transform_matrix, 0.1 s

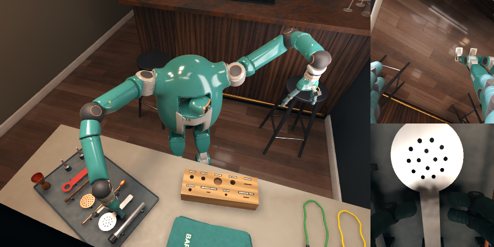R 525 -435 18, 1 0 -100, -72 -69 0, 36, tips 0 -27 130, 12 26 130, -12 26 130. L 259 479 309, 0 0 -100, 0 -100 0, 126, tips 0 75 145, 12 -74 147, -12 -74 147. Base. Camera 931 -172 1048, -65 10 -76, 16 99 -1
right matrix: 0.694 -0.720 0.006 0.525 -0.720 -0.694 -0.001 -0.435 0.005 -0.004 -1.000 0.018; gripper: 0.036; thumb: 0.000 -0.027 0.130; index: 0.012 0.026 0.130; middle: -0.012 0.026 0.130
left matrix: 1.000 0.000 -0.003 0.259 0.000 -1.000 0.002 0.479 -0.003 -0.002 -1.000 0.309; gripper: 0.126; thumb: 0.000 0.075 0.145; index: 0.012 -0.074 0.147; middle: -0.012 -0.074 0.147
base: 0.000 0.000 0.000

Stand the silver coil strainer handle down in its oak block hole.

right matrix: 0.694 -0.720 0.007 0.525 -0.720 -0.694 0.000 -0.435 0.005 -0.005 -1.000 0.012; thumb: 0.000 -0.027 0.129; middle: -0.012 0.025 0.130
left matrix: 1.000 0.000 -0.003 0.259 0.000 -1.000 0.001 0.479 -0.003 -0.001 -1.000 0.309
